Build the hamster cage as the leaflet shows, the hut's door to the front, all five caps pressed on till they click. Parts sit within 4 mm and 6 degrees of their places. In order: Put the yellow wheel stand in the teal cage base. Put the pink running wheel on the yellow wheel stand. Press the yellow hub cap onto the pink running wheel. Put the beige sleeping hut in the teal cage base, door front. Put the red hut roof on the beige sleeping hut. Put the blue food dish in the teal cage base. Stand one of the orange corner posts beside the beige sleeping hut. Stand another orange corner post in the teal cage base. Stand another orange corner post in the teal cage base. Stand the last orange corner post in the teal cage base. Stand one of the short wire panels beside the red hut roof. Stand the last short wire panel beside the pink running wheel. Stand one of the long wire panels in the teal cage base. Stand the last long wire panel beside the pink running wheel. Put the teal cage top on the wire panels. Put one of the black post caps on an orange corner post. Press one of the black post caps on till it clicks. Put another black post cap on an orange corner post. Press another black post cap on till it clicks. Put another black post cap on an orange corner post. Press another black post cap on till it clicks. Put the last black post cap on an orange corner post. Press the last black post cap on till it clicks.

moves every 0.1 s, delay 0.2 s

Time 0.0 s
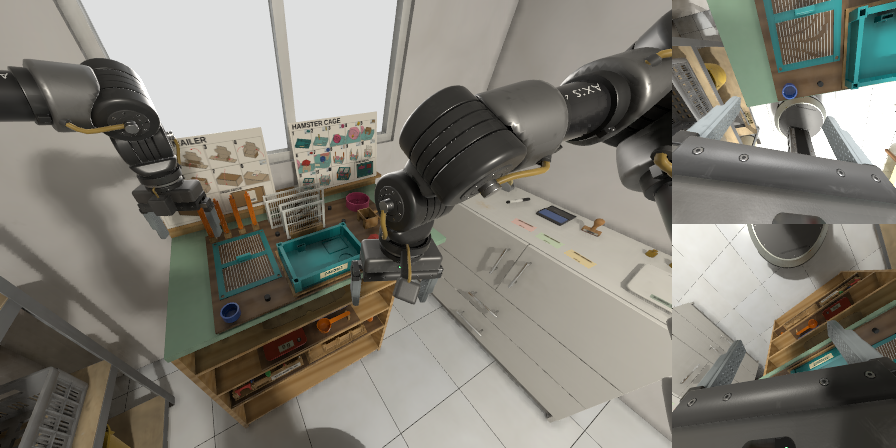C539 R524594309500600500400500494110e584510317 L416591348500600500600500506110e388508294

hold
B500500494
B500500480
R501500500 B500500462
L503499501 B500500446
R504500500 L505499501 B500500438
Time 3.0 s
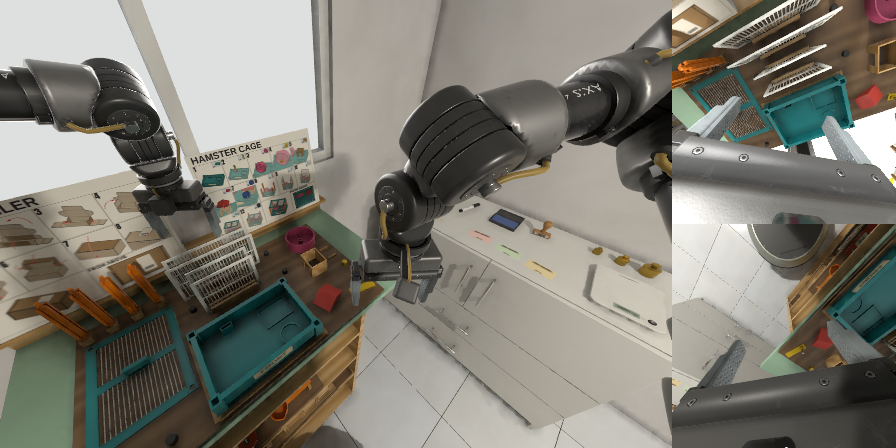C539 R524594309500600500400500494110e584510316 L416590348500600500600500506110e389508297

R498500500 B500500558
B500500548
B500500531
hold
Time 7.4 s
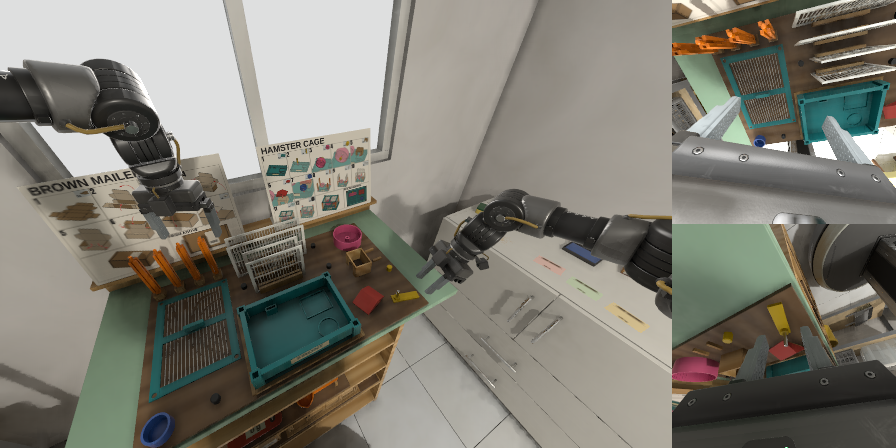C539 R563641352451586491517500402044e629564307 L416591348500600500600500506110e388508294

R500500500
hold
R499500500502497499500
R498498500506491498500
R495496499511481495500
R493493499517469491500e489481512
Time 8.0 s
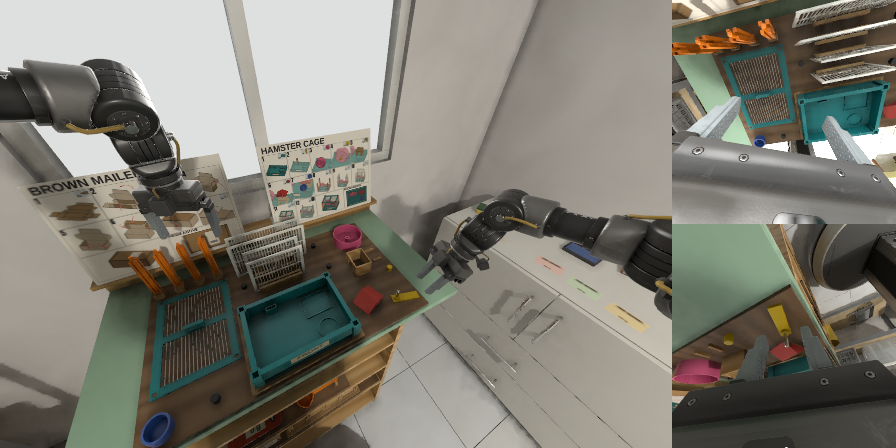C539 R564641352451587492518500402044e629564307 L416591348500600500600500506110e388508294

R491492499520459488500
R490491499521453487500
R489492499518451486500
R489493499516450485500
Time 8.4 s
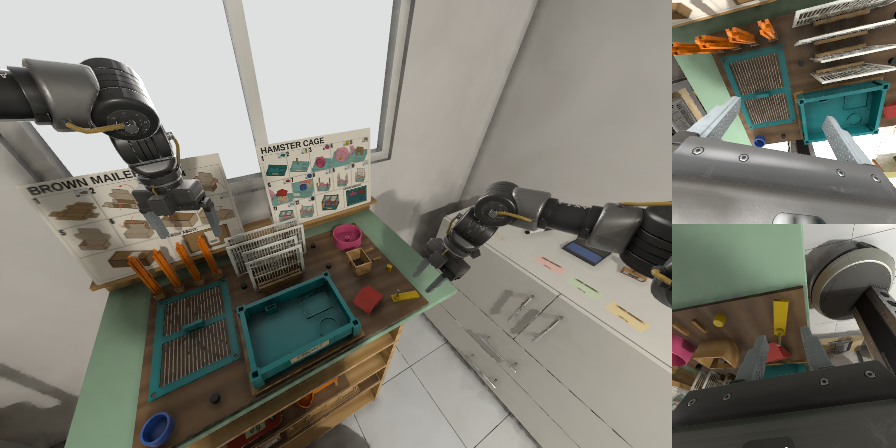C539 R561639352463593494552515416044e625557311 L416590348500600500600500506110e388508294

R489495499513449485500
R488496499510449485500e461476520
R487498499507449484500
R487499499505448483500e450473519
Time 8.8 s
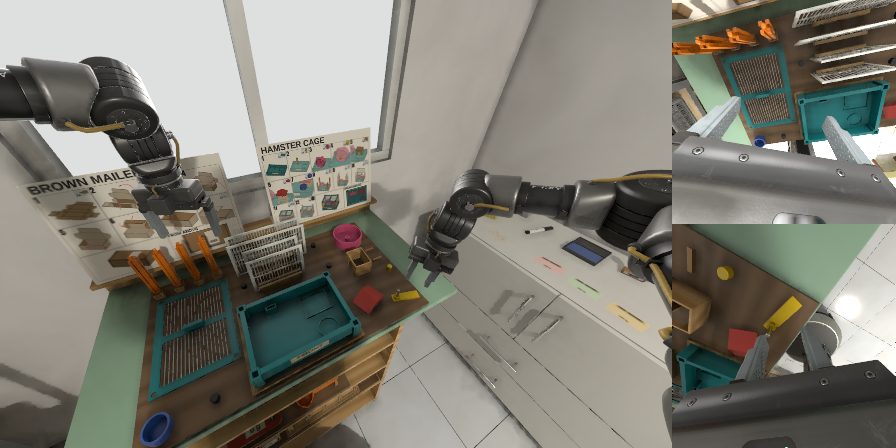C539 R557636352484599498595514471044e614549318 L416590348500600500600500506110e388508294

R487501498502448482500e446475517
R488501499499448482500e443480515
R488503499496449482500e444486512
R489504499493449481500e443492510
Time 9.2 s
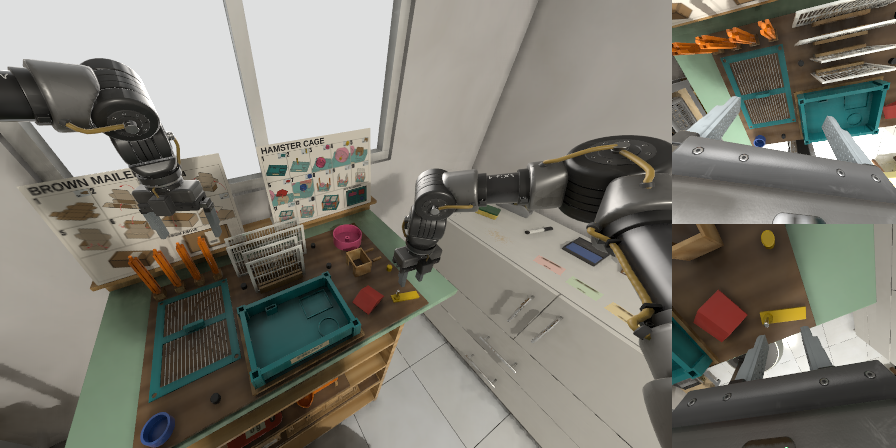C539 R552636351507600502592493539044e596540325 L416591348500600500600500506110e388508294

R490506499490450480500e441498508
R490507499487451480500e440501505
R490508499486455481500
R491507499486462483500
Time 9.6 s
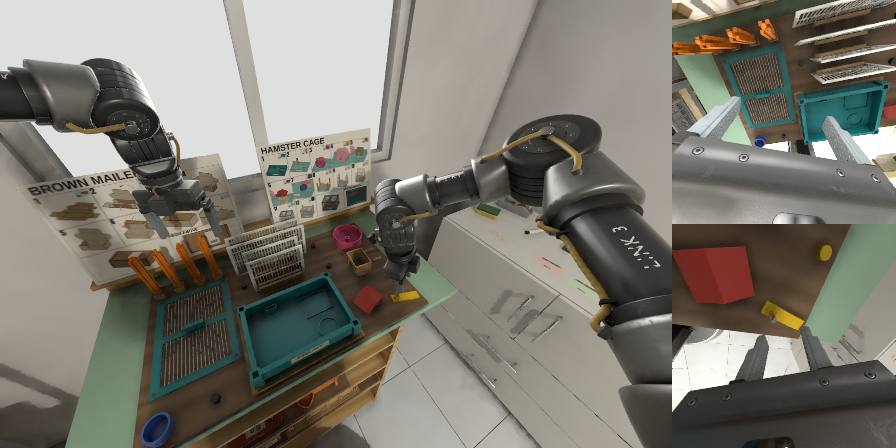C539 R548638351529596507543481588044e574537329 L416591348500600500600500506110e388508294

R493505499488471487500
R496503499491480491500
R498502500495489495500
hold
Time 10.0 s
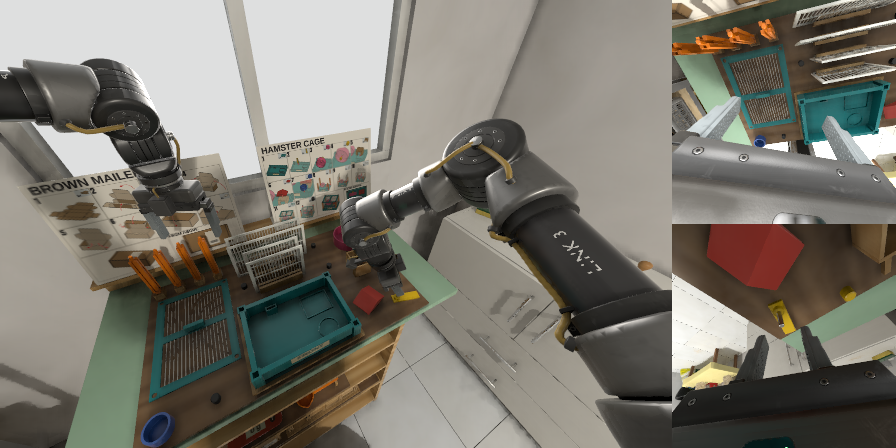C539 R545640351546588510489495599044e555538329 L416591348500600500600500506110e389508294

hold
R501500499500500500500
hold
hold
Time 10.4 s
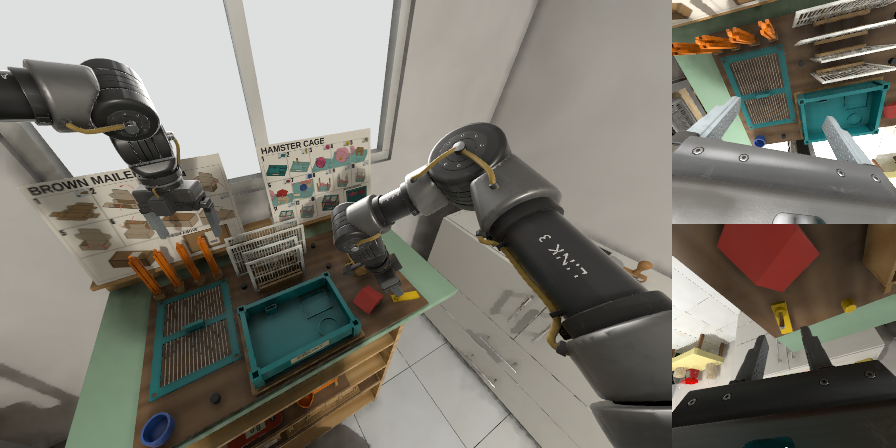C539 R544641351549587511479500598044e551539329 L416591348500600500600500506110e388508294

R503505501
R507512501
R512521502
R515526503
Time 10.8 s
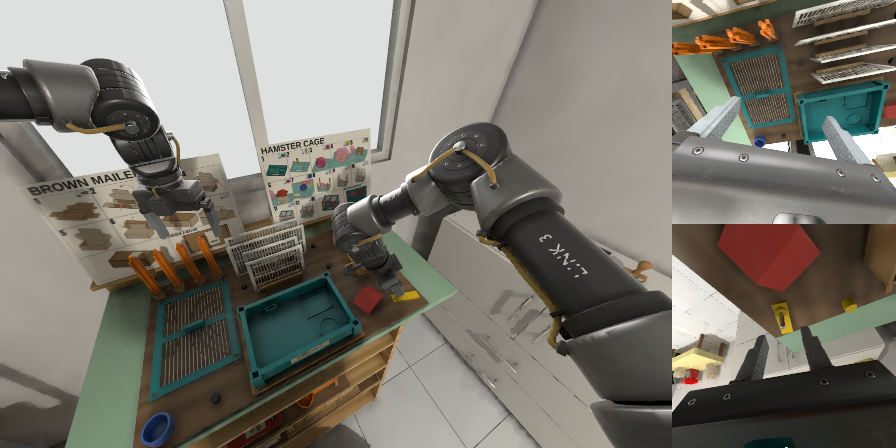C539 R544641351549587511479500598044e551540329 L416591348500600500600500506110e388508294

R515527502500501500500
R513522502
R509516501
R506510501
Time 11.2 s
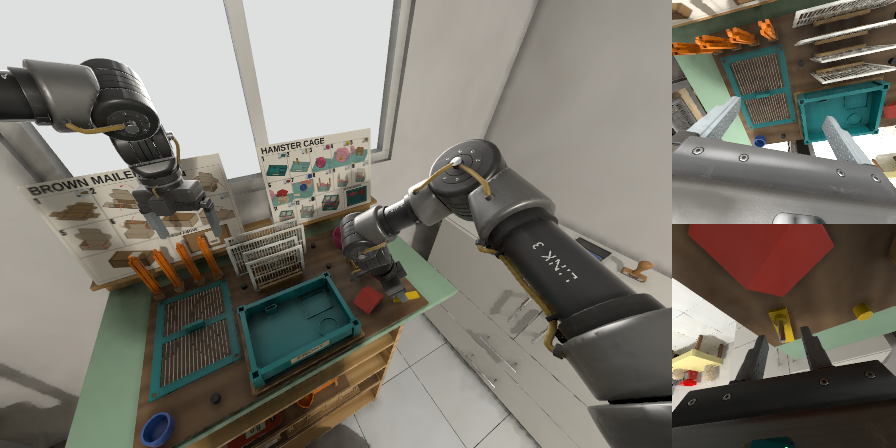C539 R549650351549587510479500598044e554546330 L416591348500600500600500506110e388508294

R503505500
R501502500
hold
R500500500500500500460
